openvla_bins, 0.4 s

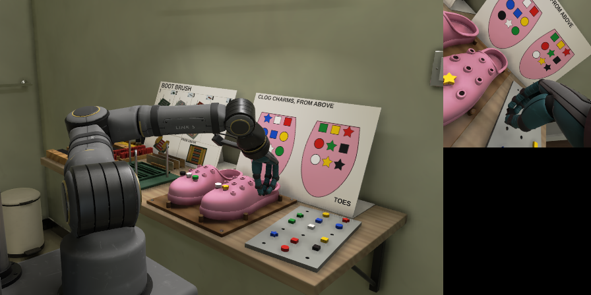R 102 101 968, -2 97 24, 73 -15 67, 9, tips 12 27 105, 20 49 105, 6 49 105. Base. Camera 420, 3 -97 -24

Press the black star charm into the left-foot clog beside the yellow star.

87 110 148 127 158 135 0 129 129 128 128 128 128 128 128 128 128 128 128
